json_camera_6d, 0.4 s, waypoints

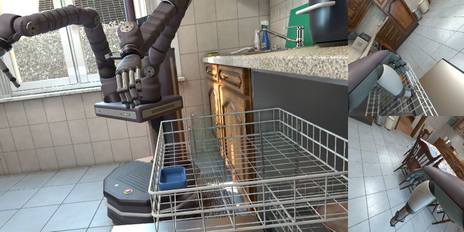R -648 -104 896, 12 97 23, -70 25 -67, 114, tips 15 -24 137, 21 109 141, 4 109 141, -13 110 136, -28 111 118. L -127 -40 755, 22 97 11, 13 -14 98, 52, tips 15 -10 140, 21 -76 140, 4 -79 140, -12 -80 136, -27 -83 121. Camera 937, -12 -97 -23
{"right": {"position": [-0.648, -0.104, 0.896], "rotation": [0.705, 0.079, -0.704, -0.699, 0.246, -0.672], "gripper": 0.114, "thumb": [0.015, -0.024, 0.137], "index": [0.021, 0.109, 0.141], "middle": [0.004, 0.109, 0.141], "ring": [-0.013, 0.110, 0.136], "little": [-0.028, 0.111, 0.118]}, "left": {"position": [-0.127, -0.040, 0.755], "rotation": [-0.966, 0.206, 0.159, 0.131, -0.141, 0.981], "gripper": 0.052, "thumb": [0.015, -0.010, 0.140], "index": [0.021, -0.076, 0.140], "middle": [0.004, -0.079, 0.140], "ring": [-0.012, -0.080, 0.136], "little": [-0.027, -0.083, 0.121]}}

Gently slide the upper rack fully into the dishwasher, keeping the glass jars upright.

{"right": {"position": [-0.649, -0.104, 0.896], "rotation": [0.706, 0.080, -0.704, -0.699, 0.246, -0.672], "gripper": 0.114, "thumb": [0.015, -0.024, 0.137], "index": [0.021, 0.109, 0.141], "middle": [0.004, 0.109, 0.141], "ring": [-0.013, 0.110, 0.136], "little": [-0.028, 0.111, 0.118]}, "left": {"position": [-0.133, -0.007, 0.757], "rotation": [-0.935, 0.299, -0.191, -0.202, -0.005, 0.979], "gripper": 0.059, "thumb": [0.015, -0.005, 0.140], "index": [0.021, -0.079, 0.141], "middle": [0.004, -0.079, 0.140], "ring": [-0.012, -0.080, 0.136], "little": [-0.027, -0.082, 0.120]}}
